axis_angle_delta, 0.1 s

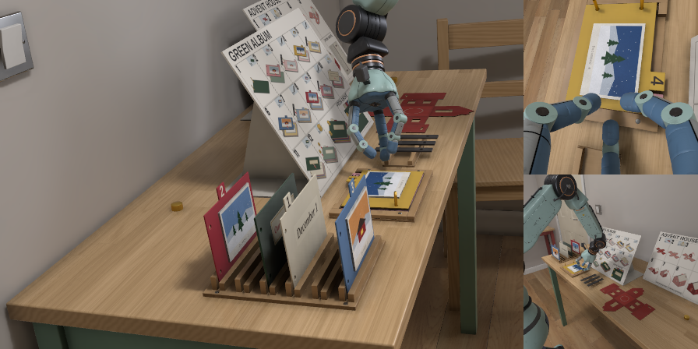R 390 227 51, -24 59 -77, 85 -27 -46, 24, tips 0 -20 147, 17 10 147, -18 10 146. Base. Camera 107 1459 503, 36 -86 -35, -93 -35 -11

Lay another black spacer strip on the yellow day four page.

position: -0.2 -1.9 1.2; rotation: -0.55 0.26 0.79 3.1; gripper: 3.1; thumb: 0.0 -0.4 0.0; index: 0.3 0.2 0.0; middle: -0.3 0.2 0.0
